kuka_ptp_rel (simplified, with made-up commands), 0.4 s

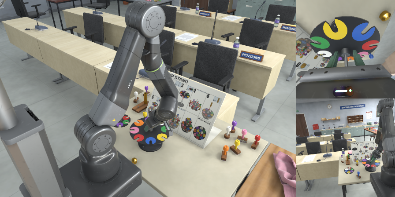R joints 9 39 113 54 42 45, 383 35 115, 9 54 -84, -99 16 0, 46. Torso joints 524. Base. Camera -223 -562 850, 59 59 -55, 70 -71 -2

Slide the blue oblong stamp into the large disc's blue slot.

PTP_REL {A1 3.94, A2 -7.69, A3 0.81, A4 -7.74, A5 6.12, A6 5.18}
GRIP(49.1)
